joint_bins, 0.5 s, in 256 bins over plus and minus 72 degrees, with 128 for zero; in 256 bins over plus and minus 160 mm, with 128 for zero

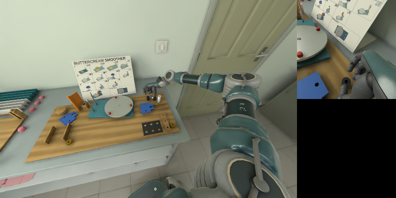R joints 88 67 -107 83 132 -38 -17, 577 -284 44, -14 45 -88, 96 29 0, 19, tips 17 23 106, 17 70 108, 7 44 75, -10 40 66, -22 39 59. Torso joints 708. Base. Head -29 46. Camera 124 -44 551, 61 -33 -72, -48 -88 0

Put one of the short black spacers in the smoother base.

125 127 129 127 129 129 126 49 128 128 128 128 128 128 128 128 128 128 128 128 128 128 128 128 128 128 128 128 128
